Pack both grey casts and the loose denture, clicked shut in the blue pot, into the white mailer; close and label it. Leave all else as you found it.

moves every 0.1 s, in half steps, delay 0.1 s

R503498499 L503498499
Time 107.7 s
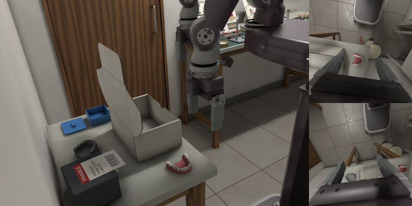C528 R525579473500600500544500410094e550457472 L525593397500600500545500411094e566479392

L511498490
L526496477
L546494460
L563492442
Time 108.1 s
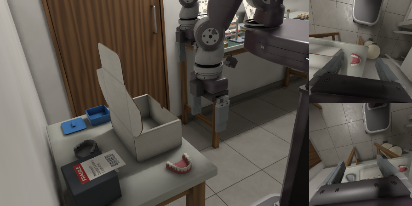C528 R525579473500600500544500410094e550457472 L529593393500600500545500411094e567478390

L576492430
L579490427
L580490425
L580492425
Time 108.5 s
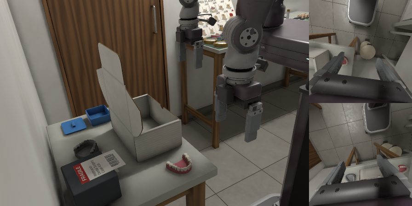C528 R525579473500600500544500410094e550457472 L543591378499600501545501411094e573472382

L581492423
L581490423
L581490423
L581492423
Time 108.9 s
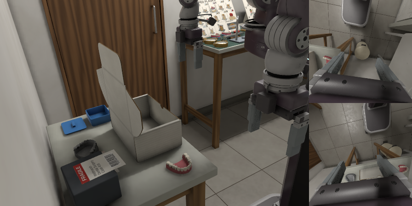C528 R525579473500600500544500410094e550457472 L559589362499600501545501411094e581467370

L583492424
L580492425
L580490425
L580490425
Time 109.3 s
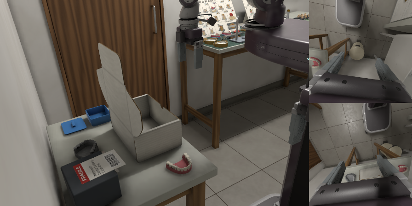C528 R525579473500600500544500410094e550457472 L575588346499600501545501411094e591464359

L581492423
L581492423
L578492424499500497500
L577490426
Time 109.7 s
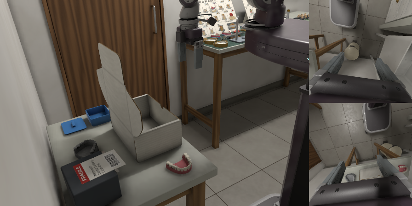C528 R525579473500600500544500410094e550457472 L591586329499600501545501411094e603463349

L565492438
L548494454
L528496474
hold
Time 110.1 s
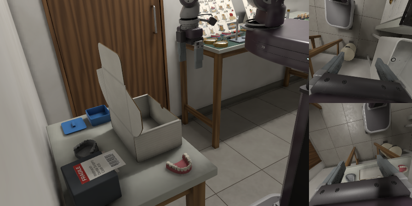C528 R526579472500600500544500410094e550457472 L602585317499600501545501411094e612463342

L504498497
hold
hold
hold
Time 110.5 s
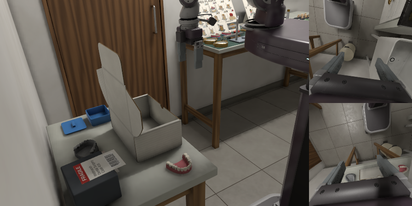C528 R525579473500600500544500410094e550457472 L603585316500600500545500411094e613464341

hold
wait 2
L504498502 B501499500
B504494500
L501498503 B510485501
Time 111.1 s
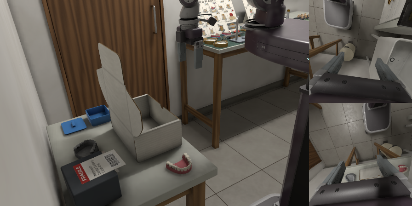C528 R525579473500600500544500410094e550457472 L603585316500600500545500411094e613463342

B517475501
B524466501
B530458502
B534451502
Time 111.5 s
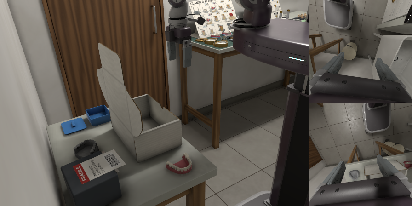C528 R514579479500600500544500410094e539457477 L592585323500600500545500411094e603463347

B536447502
B538445502
L502498501 B538445503
B537447503
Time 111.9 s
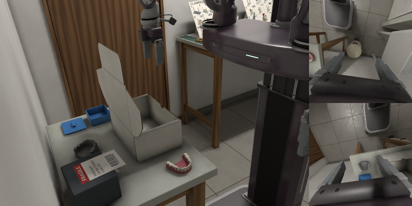C528 R489579491500600500545500411094e516457489 L568585336500600500546500411094e580463360

B534451502
B530457502
B524465501
B519473501
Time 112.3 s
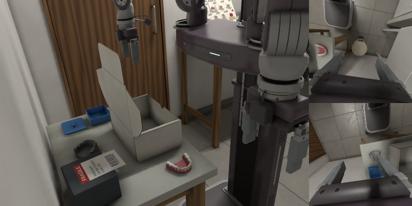C528 R466579503500600500546500411094e493457501 L546585348501600500546500411094e559463372

B512483501
B505492501
hold
hold
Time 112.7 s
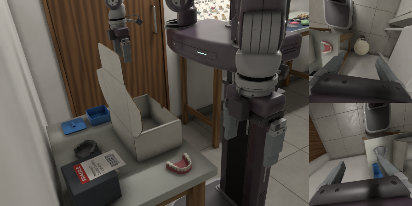C528 R460579506500600500546500411094e485456505 L540585351500600500547500412094e550463376

hold
hold
hold
hold
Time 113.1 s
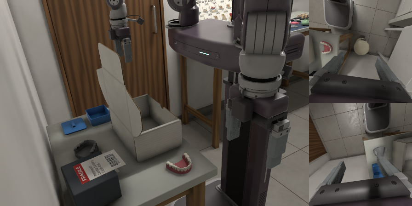C528 R460579505500600500546500411094e485457505 L541585351500600500547500412094e550463376

hold
hold
R502512487500498500491
R500526473501498498472
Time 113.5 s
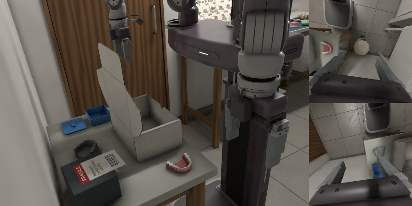C528 R460579505500600500546500411094e485457505 L541585351500600500547500412094e550463376

R498544457503492495500
R499560446503486493480
R499568437504484491500
R499570433506484492488
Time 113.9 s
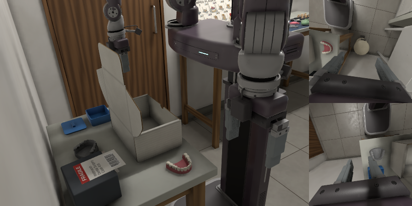C528 R459590496505600503552500414046e476464498 L541585351500600500547500412094e550463376

R501568434506484492500
R502564441503484493500
R500550453503488495500
R501532470501492498500
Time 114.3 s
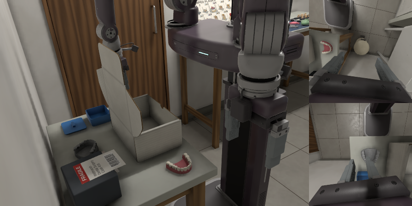C528 R459604482510599508561500421034e466478484 L541585351500600500547500412094e550463376

R501516485
hold
hold
R501498503
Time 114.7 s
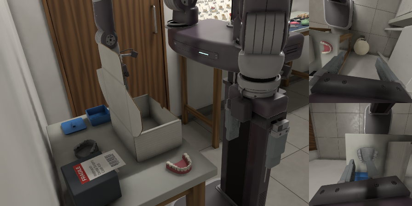C528 R458607479511599509563500422034e465482479 L541585351500600500547500412094e550463376

hold
hold
R501498503
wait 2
R504518506
R505536507
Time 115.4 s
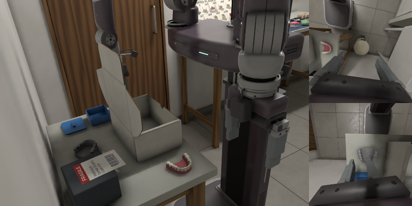C528 R458607479510599509563500422034e465482479 L541585351500600500547500412094e550463376

R507546508
R505546507500502500500
R508540506
R506530505500500500500
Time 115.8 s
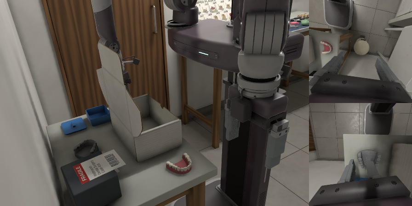C528 R459616480511599509563500422034e462491479 L541585351500600500547500412094e550463376

R503516504
hold
hold
R502498501500500500493
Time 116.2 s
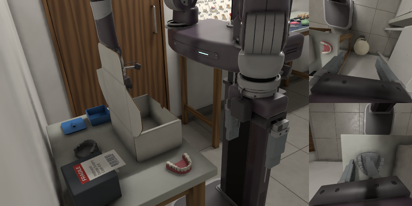C528 R460620481511599509563500422034e461495478 L541585351500600500547500412094e550463376

hold
R502498501500500500493
hold
R501498503500500500493
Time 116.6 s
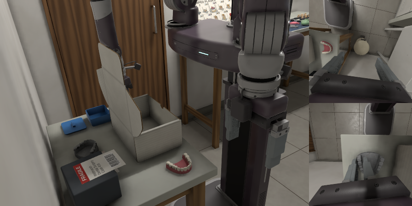C528 R460620481511599509563500422020e461495478 L541585351500600500547500412094e550463376

hold
R501500503500500500494
hold
R500500500499500502494
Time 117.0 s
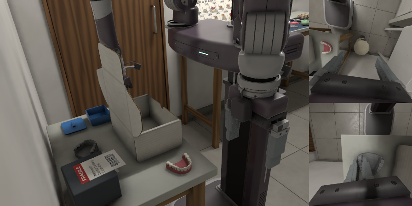C528 R460620481511599509563500422014e461494478 L541585351500600500547500412094e550463376

hold
hold
R501500503498500499500
hold
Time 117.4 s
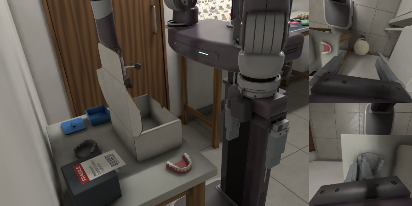C528 R460620480511599509563501422014e461494478 L541585351500600500547500412094e550463376

hold
R501482503
R502460501
R504432497
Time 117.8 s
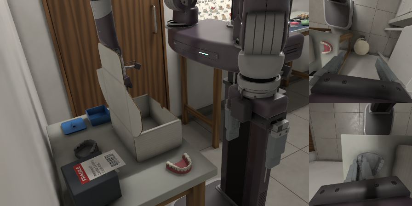C528 R460619481511599509563500422014e461493479 L541585351500600500547500412094e550463376

R505410494
R510402483
R519406469
R530420450
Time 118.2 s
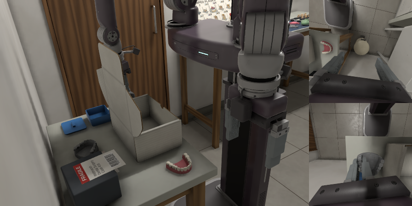C528 R461602479510599508563500422014e468477480 L541585351500600500547500412094e550463376

R540436435501500498500
R550458424
R556476416
R558492412
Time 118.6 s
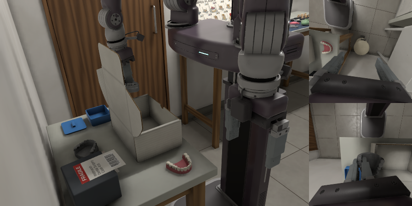C528 R468588465510599509563501422014e481466474 L541585351500600500547500412094e550463376

R556500411498500499500
R554506411
R552510410
R549512412
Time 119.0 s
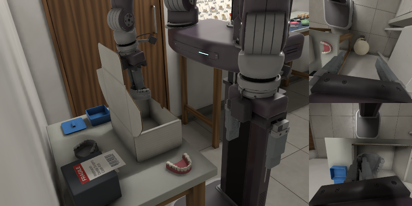C528 R479588446510599510563501422014e490468462 L541585351500600500547500412094e550463376

R546512418
R536510435
R525508457
R512504479
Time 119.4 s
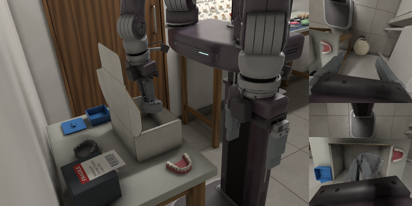C528 R488590429510599510563501422014e496472452 L541585351500600500547500412094e550463376

hold
hold
hold
R504516502500496500500
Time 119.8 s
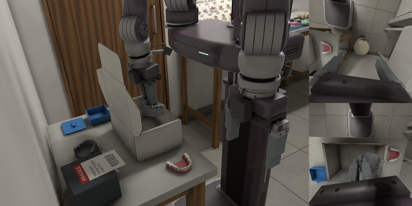C528 R489591426511599509563500422014e497473451 L541585351500600500547500412094e550463376

R508538502500492500500
R512562503500490500500
R514574502500492500500
R513574502
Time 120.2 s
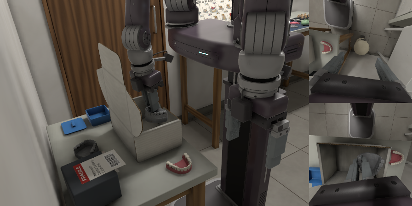C528 R490599426511599510566501425014e496479447 L541585351500600500547500412094e550463376

R510566503
R505554503497500501500
R503542504
R501534503
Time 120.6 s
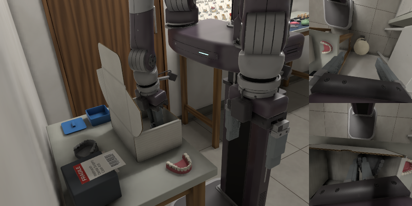C528 R492614426510599511568501426014e495491441 L541585351500600500547500412094e550463376

R501528503
R501516503
hold
hold
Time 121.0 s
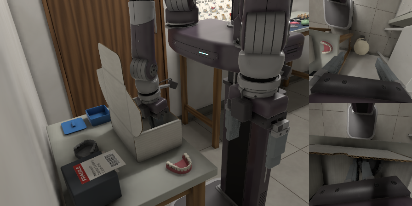C528 R492619426510599510567501426014e495496439 L541585351500600500547500412094e550463376

R501504503
hold
R501500503
R501498503
hold
R501498503500500500513
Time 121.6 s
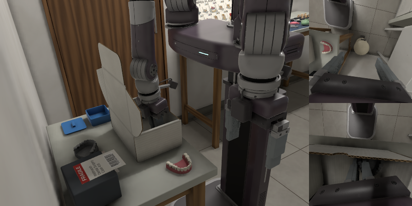C528 R492619426510599510567501426014e495496439 L541585351500600500547500412094e550463376

hold
hold
hold
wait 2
R501478503
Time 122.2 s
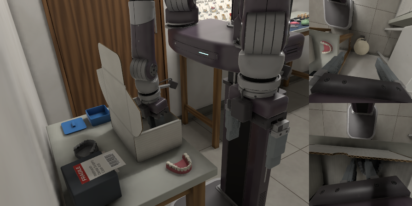C528 R492619426510599510567501426027e495496439 L541585351500600500547500412094e550463376

R497456505
R482440524
R464432547
R449436564
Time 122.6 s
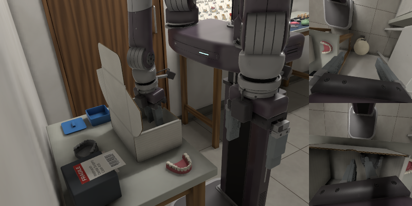C528 R490610429510599510568500426027e494489442 L541585351500600500547500412094e550463376

R442446574500498500500
R438454579
R435456580500500500503
R434460582
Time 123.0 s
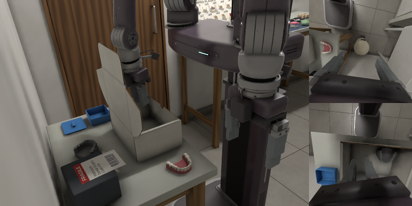C528 R478599444510599509568499427029e487477455 L541585351500600500547500412094e550463376

R434462582501500503500
R431464580
R426464576501498503500
R418466569
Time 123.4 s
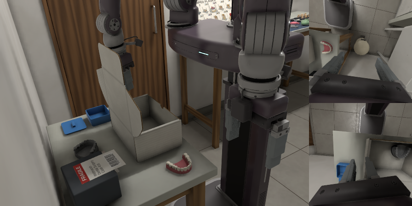C528 R464591461510599508568499427030e480470470 L541585351500600500547500412094e550463376

R412470560501498503500
R403478540500496504500
R396484519498496504503
R394496489498496504500
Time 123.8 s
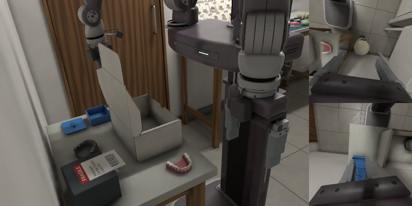C528 R446585472508599507570500428031e474468481 L541585351500600500547500412094e550463376

R401506461497494505500
R418518436497492507500
R432524419494492508500
R454532407491492509500
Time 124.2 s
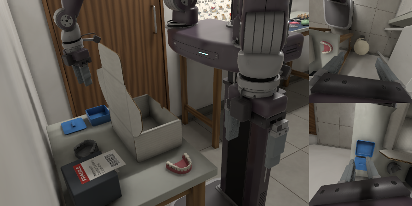C528 R426587463506600506573500431033e465476479 L541585351500600500547500412094e550463376

R472536400491490509500
R492538396489488508500
R506540394487488509500
R518542398487488509500
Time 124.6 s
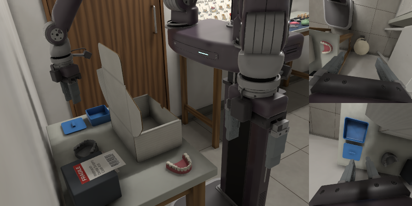C528 R421595442500600500578500437033e462487469 L541585351500600500547500412094e550463376

R528540400487488509500
R535540404488486507500
R539538410488488507500
R531530431490490506500
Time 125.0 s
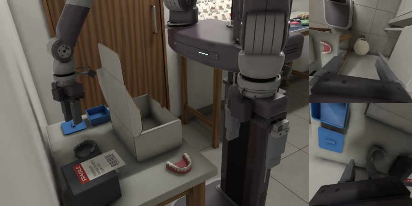C528 R426603421495600492583500445033e465495458 L541585351500600500547500412094e550463376

R522520453494494504500
R513510477
R505502494
hold
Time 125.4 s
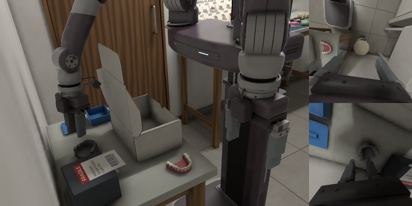C528 R429607412493599489585500447033e468500452 L541585351500600500547500412094e550463376

hold
R501518498497502501500
R502536496497506501500
R502546496500506500500
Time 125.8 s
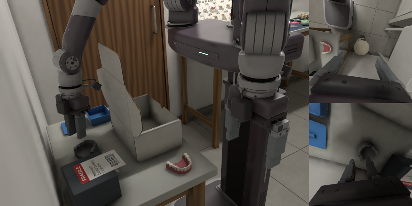C528 R429610412492599488585500447033e468501452 L541585351500600500547500412094e550463376

R497544496500504500500
R499538497
R498530499
R500516500
